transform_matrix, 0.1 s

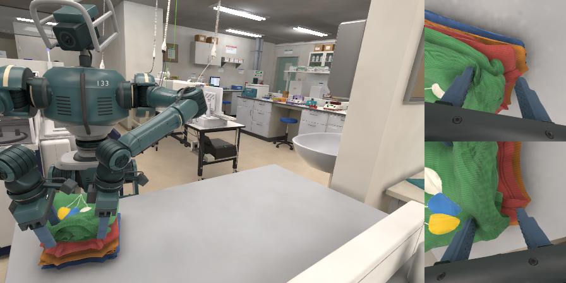R 466 -55 889, -18 19 -97, 98 2 -18, 60. L 469 59 892, -15 -17 -97, 99 -1 -15, 60. Base. Camera 1072 112 1292, -89 36 -27, 36 93 6
right matrix: 0.014 0.984 -0.180 0.466 0.982 0.020 0.188 -0.055 0.189 -0.179 -0.966 0.889; gripper: 0.060
left matrix: -0.018 0.989 -0.145 0.469 0.985 -0.007 -0.174 0.059 -0.174 -0.146 -0.974 0.892; gripper: 0.060
base: 0.000 0.000 0.000

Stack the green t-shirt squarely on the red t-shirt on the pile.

right matrix: 0.007 0.989 -0.149 0.465 0.982 0.021 0.187 -0.054 0.188 -0.148 -0.971 0.905; gripper: 0.044
left matrix: -0.015 0.992 -0.129 0.469 0.984 -0.008 -0.176 0.060 -0.176 -0.129 -0.976 0.906; gripper: 0.044
